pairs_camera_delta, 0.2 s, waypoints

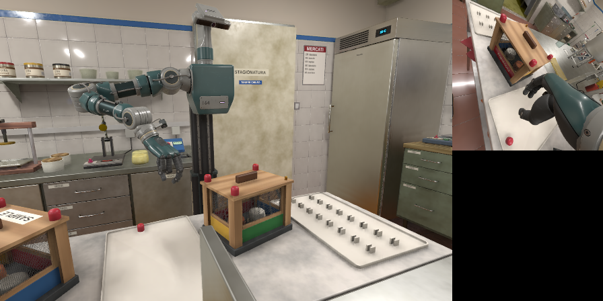R -184 89 771, 2 98 19, 90 6 -44, 32, tips 15 23 124, 24 70 126, 6 70 125, -10 40 66, -22 39 60. Base. Camera 406, -2 -98 -19

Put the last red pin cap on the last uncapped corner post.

position x=-46 y=+30 z=-7 rotation rx=+0.0 ry=+0.1 rz=+0.1 grip=+1 thumb thumb_x=+0 thumb_y=+0 thumb_z=+0 index index_x=+0 index_y=-1 index_z=+0 middle middle_x=+0 middle_y=+0 middle_z=+0 ring ring_x=+0 ring_y=+0 ring_z=+0 little little_x=+0 little_y=-1 little_z=+0 | base forward=+0 left=+0 turn_left=+0.0
